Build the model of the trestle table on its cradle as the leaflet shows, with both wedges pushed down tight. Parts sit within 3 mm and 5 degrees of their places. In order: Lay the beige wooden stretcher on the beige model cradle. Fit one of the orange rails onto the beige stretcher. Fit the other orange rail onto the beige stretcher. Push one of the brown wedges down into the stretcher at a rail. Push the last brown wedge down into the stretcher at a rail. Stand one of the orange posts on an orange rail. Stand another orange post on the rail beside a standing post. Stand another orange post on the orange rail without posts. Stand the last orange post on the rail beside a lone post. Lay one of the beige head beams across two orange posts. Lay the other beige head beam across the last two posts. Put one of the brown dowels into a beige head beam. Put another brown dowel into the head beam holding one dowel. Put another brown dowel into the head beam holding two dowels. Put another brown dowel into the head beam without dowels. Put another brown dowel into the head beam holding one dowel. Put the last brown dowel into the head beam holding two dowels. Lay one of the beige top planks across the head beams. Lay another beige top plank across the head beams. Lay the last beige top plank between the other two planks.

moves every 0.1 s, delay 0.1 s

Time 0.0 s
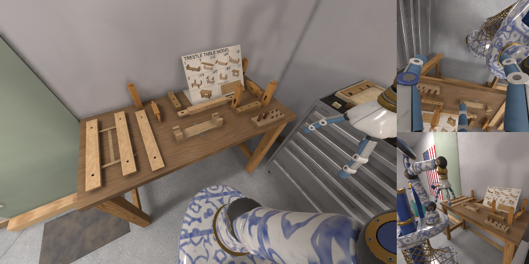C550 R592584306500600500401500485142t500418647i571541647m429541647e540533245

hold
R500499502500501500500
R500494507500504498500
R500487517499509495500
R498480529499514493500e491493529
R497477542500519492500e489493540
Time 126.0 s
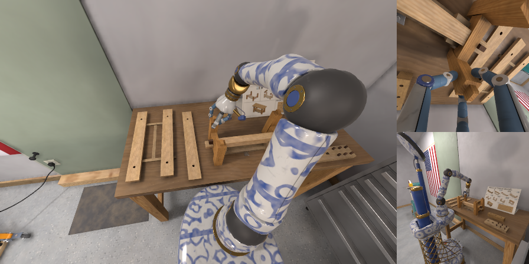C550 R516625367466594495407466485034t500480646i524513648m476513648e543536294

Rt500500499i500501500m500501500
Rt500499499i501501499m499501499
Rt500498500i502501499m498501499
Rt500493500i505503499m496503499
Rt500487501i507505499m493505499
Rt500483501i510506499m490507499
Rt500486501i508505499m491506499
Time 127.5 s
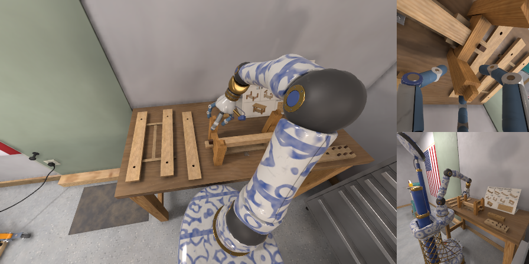C550 R516625367466594495407466485069t500457647i537521647m463521647e543536295

R500473500
R500463500
R502462506500500499500
R508478527500500495500
R515497548501500492500
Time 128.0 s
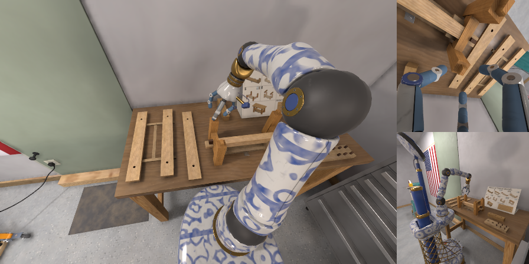C550 R517608370468595496406468485069t500457647i537522647m463521647e541535292

R517511559501500490500
R517520558502500489500
R515529555502501490500
R515537552502501490500
R514543549502500491500
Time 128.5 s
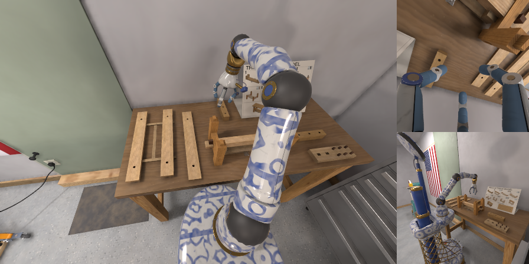C550 R526618400485599497402485485069t500457647i537522647m463521647e545550318

R512546545503500491500
R511546539503500492500
R508543531502500494500
R505535519502500496500
R502525508
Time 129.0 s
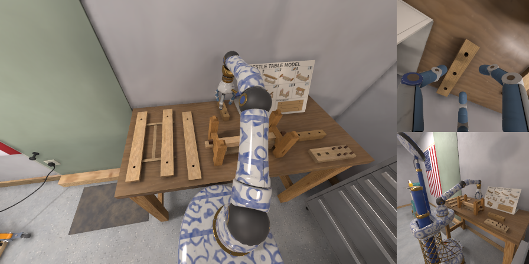C550 R532642420498600499401498485069t500457647i537522647m463521647e541573339

R501512502501500499500
hold
hold
R500500500
R500502500
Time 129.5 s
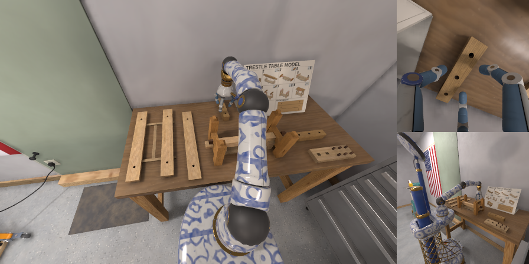C550 R533646422499600500401499485069t500457647i537522647m463521647e540577341

R500508500
R500514500
R500516500
R500514500
R500508500
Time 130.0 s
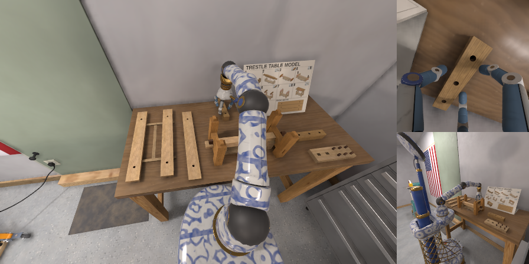C550 R533652422499600500401499485069t500457647i537522647m463521647e541578342

hold
hold
Rt500503500i499499500m501499500
Rt500514500i490494500m510494500
hold
Ri491495500m509495500
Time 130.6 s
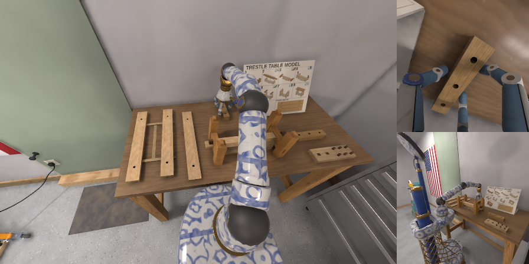C550 R533653422499600500401499485063t500462647i535520647m465520647e541578342

Rt500506499i494497500m505497500
Rt500509498i493495499m506496499
Rt500512497i492493499m507494499
R500500500t500514496i493491498m508493498
Rt500515494i494490497m507492497
